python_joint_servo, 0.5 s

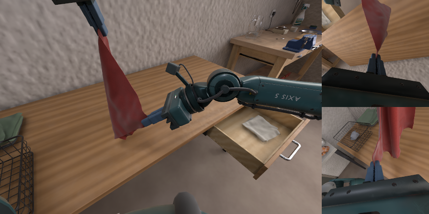R joints 90 31 -89 113 -72 38 -10, 375 90 1028, -7 81 -58, 99 -3 -16, 2. L joints 137 45 -103 93 -70 92 -126, 479 218 1227, 37 -6 -93, -9 99 -10, 2. Torso joints 369. Base. Head 9 40. Camera 113 12 1307, 76 11 -65, 15 -99 0
right.servo_j([1.579, 0.543, -1.561, 1.969, -1.262, 0.668, -0.176])
right.gripper.move(0.002)
left.servo_j([2.396, 0.793, -1.796, 1.631, -1.214, 1.602, -2.204])
left.gripper.move(0.002)
torso.move(0.369)
base.move(0.000, 0.000, 0.000)
head.move(0.149, 0.701)

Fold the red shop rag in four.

right.servo_j([1.862, 0.465, -1.663, 2.048, -1.362, 0.726, 0.323])
right.gripper.move(0.000)
left.servo_j([2.350, 0.761, -1.846, 1.481, -1.163, 1.696, -2.160])
left.gripper.move(0.000)
head.move(0.148, 0.701)
